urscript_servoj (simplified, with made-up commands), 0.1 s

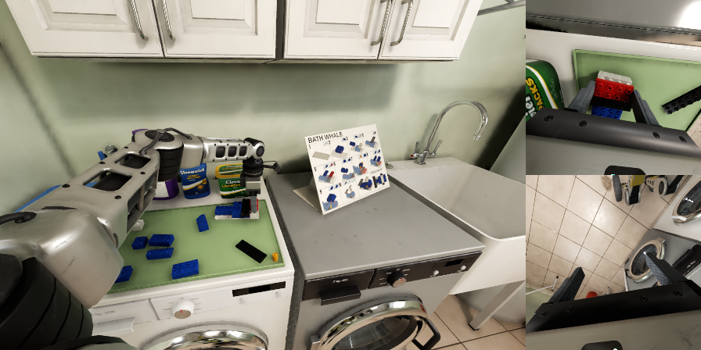R joints -10 107 31 134 -64 92 -129, 278 -292 1087, 0 0 -100, 0 100 0, 110. L joints 93 45 -112 54 104 -75 134, 552 412 909, 0 0 -100, -79 -61 0, 63. Torso joints 431. Base. Head 36 29. Camera 114 54 1331, 71 52 -48, 59 -81 0
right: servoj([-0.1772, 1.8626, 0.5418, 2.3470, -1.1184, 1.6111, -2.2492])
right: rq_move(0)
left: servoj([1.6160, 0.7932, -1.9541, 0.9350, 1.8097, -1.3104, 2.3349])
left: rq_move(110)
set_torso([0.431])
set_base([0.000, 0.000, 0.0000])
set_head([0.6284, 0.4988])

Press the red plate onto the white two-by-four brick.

left: servoj([1.6104, 0.7901, -1.9531, 0.9313, 1.8093, -1.3064, 2.3348])
left: rq_move(133)
set_base([0.000, 0.000, 0.0001])
set_head([0.6272, 0.4989])
